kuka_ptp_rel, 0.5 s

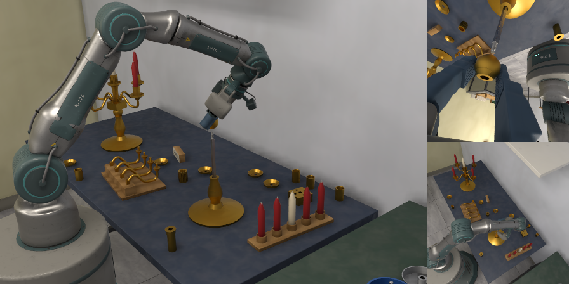R joints 18 30 86 25 93 -143, 525 -48 315, -30 53 -79, -86 -50 -1, 37. Torso joints 125. Base. Camera -338 -1149 841, 58 72 -39, 77 -64 -5

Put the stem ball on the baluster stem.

PTP_REL {A1 0.01, A2 1.00, A3 1.49, A4 -0.04, A5 -2.25, A6 -1.05}
GRIP(0.0)
